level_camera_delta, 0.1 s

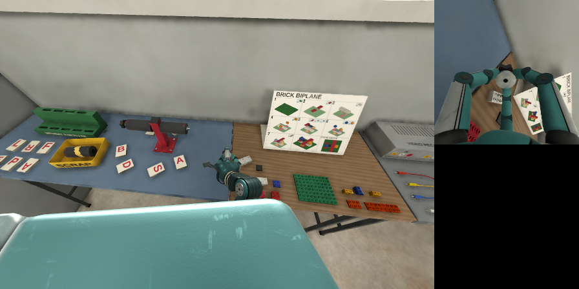R 48 550 372, 5 35 93, 81 -56 17, 27, tips 0 -24 151, 18 11 152, -17 10 151. Base. Head 86 52. Camera 653, 0 79 62, 100 0 0

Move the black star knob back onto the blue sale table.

R500500500500500500485t500507497i498498499m506492496 B514500539 E500500
